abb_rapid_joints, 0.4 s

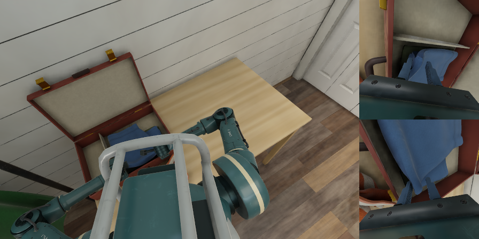R joints 66 29 -97 111 33 -79 -1, 454 -66 85, 51 2 -86, 86 3 51, 35. L joints 69 43 -100 117 -147 74 -1, 451 152 87, 50 2 -86, 86 3 50, 35. Torso joints 461. Base. Camera -13 -44 1006, 51 -18 -84, -46 -88 -9
T_ROB_R: MoveAbsJ [66.5,28.9,-97.2,110.8,32.9,-78.7,-0.9], vmax, fine, tool0;
T_ROB_R: g_MoveTo 35.0;
T_ROB_L: MoveAbsJ [68.8,43.4,-99.8,117.3,-146.7,73.5,-1.3], vmax, fine, tool0;
T_ROB_L: g_MoveTo 35.3;
Set_torso [461.2];
Set_base [0.0,0.0,0.0];

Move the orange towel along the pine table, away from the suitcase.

T_ROB_R: MoveAbsJ [70.1,29.9,-95.5,116.2,37.3,-83.0,-0.3], vmax, fine, tool0;
T_ROB_R: g_MoveTo 41.6;
T_ROB_L: MoveAbsJ [71.9,45.1,-97.6,123.1,-142.8,78.1,-1.4], vmax, fine, tool0;
T_ROB_L: g_MoveTo 41.9;
Set_torso [460.4];
Set_base [0.0,-0.1,0.0];
